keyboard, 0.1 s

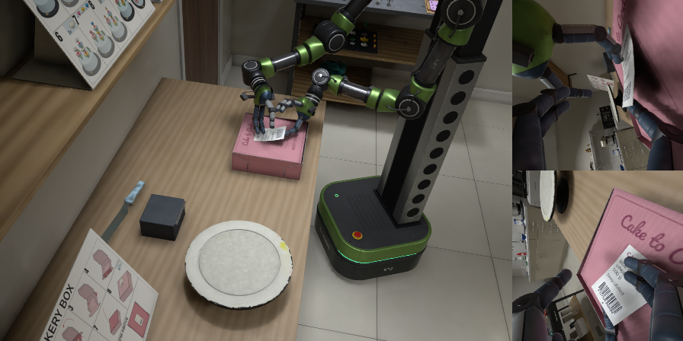R 94 1081 1412, 14 66 -74, -38 73 57, 75, tips 0 -46 145, 12 46 147, -12 46 147. L 157 1071 1440, -72 4 -69, 26 94 -22, 80, tips 0 50 146, 12 -47 146, -12 -47 147. Base. Camera 1221, 4 68 74, 100 -5 0

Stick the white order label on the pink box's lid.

R> f3 s1 x1
